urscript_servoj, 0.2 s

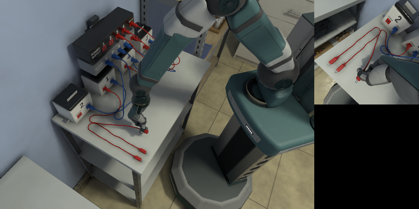R joints 15 39 117 24 30, 454 -72 56, -43 42 -80, 57 -56 -60, 0, tips 44 54 113, 20 47 121, 6 40 64. Torso joints 714. Base. Camera 575 335 841, -20 -53 -82, -96 29 5
servoj([0.2560, 0.6747, 2.0449, 0.4179, 0.5159])
rq_move(255)
set_thumb([0.044, 0.054, 0.113])
set_index([0.020, 0.047, 0.121])
set_middle([0.006, 0.040, 0.064])
set_torso([0.714])
set_base([0.000, 0.000, 0.0000])

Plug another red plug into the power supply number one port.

servoj([0.2583, 0.6568, 2.0428, 0.4377, 0.4913])
set_thumb([0.029, 0.058, 0.114])
set_index([0.020, 0.043, 0.119])
set_base([0.000, 0.000, 0.0001])
